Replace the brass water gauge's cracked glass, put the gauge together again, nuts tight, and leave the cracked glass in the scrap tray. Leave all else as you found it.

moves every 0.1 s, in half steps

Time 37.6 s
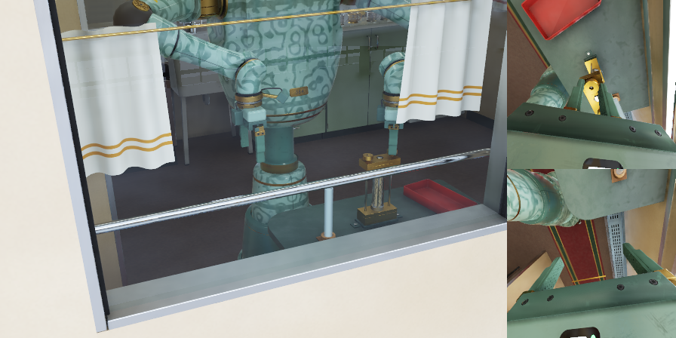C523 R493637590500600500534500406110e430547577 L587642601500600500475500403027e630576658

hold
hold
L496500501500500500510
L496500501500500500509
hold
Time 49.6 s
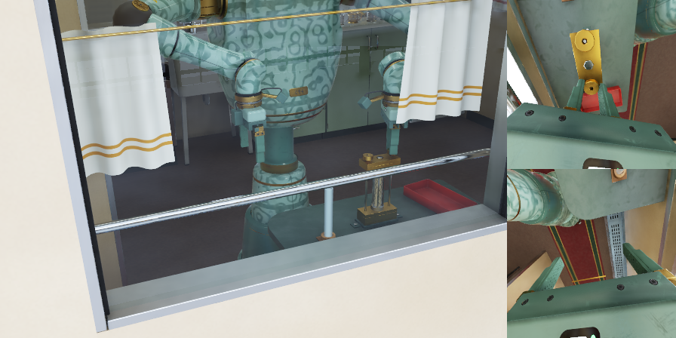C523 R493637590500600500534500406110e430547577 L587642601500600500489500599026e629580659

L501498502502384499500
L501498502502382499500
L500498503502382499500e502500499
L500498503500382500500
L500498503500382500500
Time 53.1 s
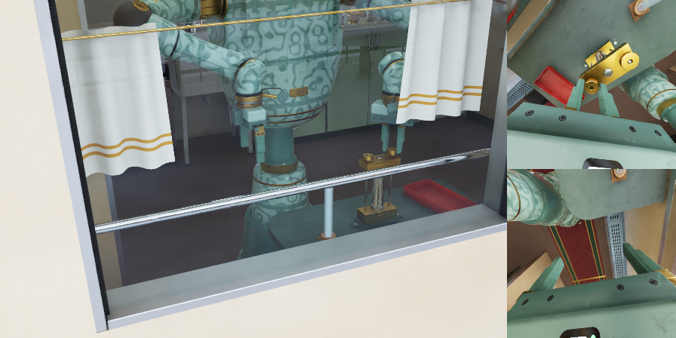C523 R493637590500600500534500406110e430547577 L587642601501600500413501550027e629579658

L498500501501494502500
L498498501501458502500
L498498501500420500500
L498496501500402500500
L498496501500398500500e501498502
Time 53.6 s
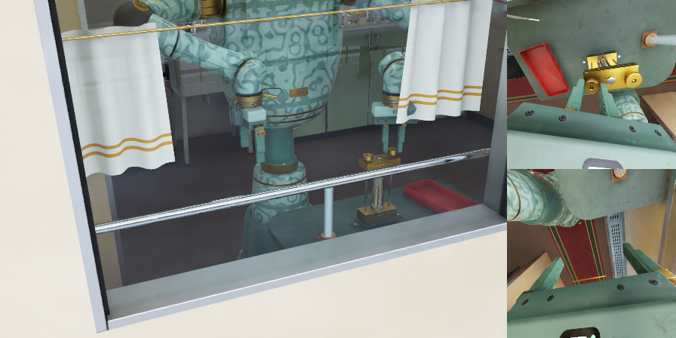C523 R493637590500600500534500406110e430547577 L587642601501600500400501504027e630578658

L498494501500398500500
L498494501500400500500
L498492501500398500500
L498492501500398500500
L497490503500398500500
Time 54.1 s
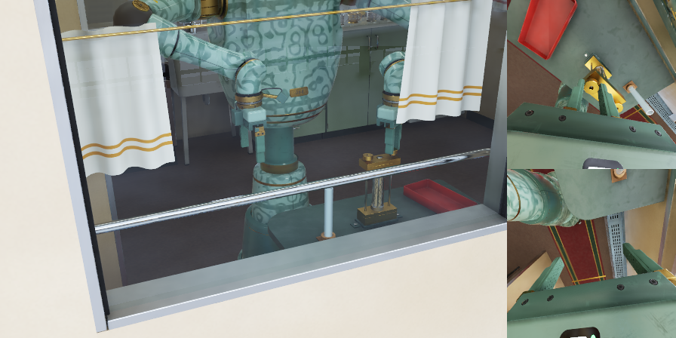C523 R493637590500600500534500406110e430547577 L587641601500600500446500416027e630577658

L497490503500406500500
L498494501500440500500
hold
hold
L498500501
hold
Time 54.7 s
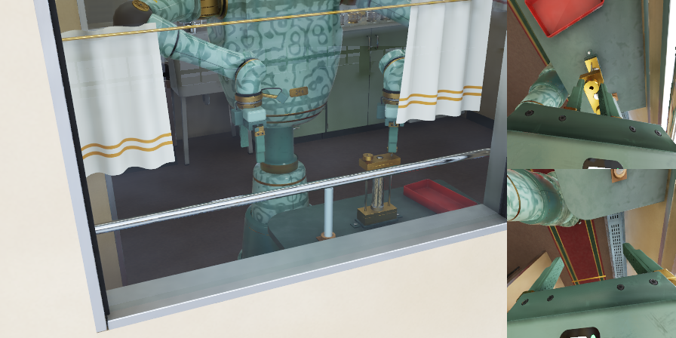C523 R493637590500600500534500406110e430547577 L587640601500600500479500402027e631575657

L498494501
L498488501
L497478505500506500500
L495474510500516500500
L491480523500538500500
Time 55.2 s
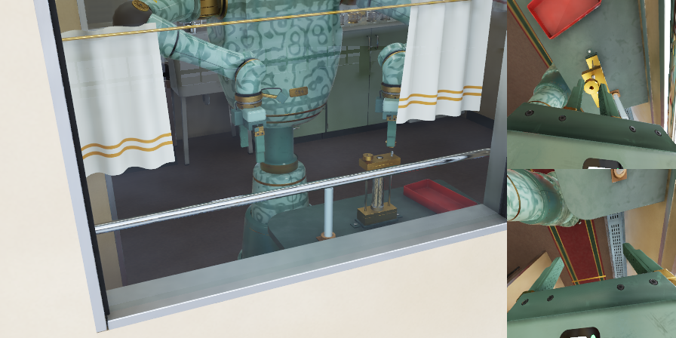C523 R493637590500600500534500406110e430547577 L586636603500600500470500404027e632573657

L485494539500558500500
L479512549500576500500
L474530553500584500500e499532524
L472552547500570500500e491544523
L471572537500552500500e481550518
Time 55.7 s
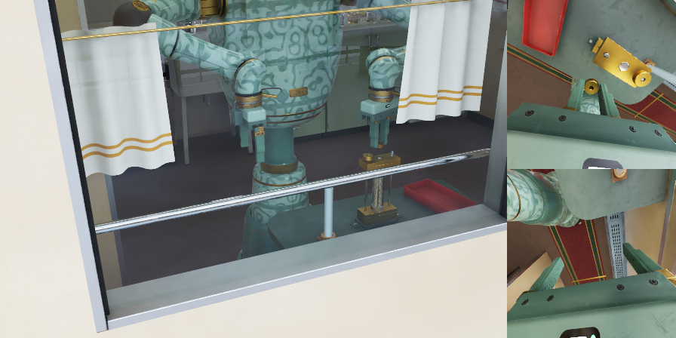C523 R493637590500600500534500406110e430547577 L581642614500600500421500438027e632579663

L469590526500534500500
L470604520500522500500
L470606517500518500500
L471606519500516500500
L473602518498514501500
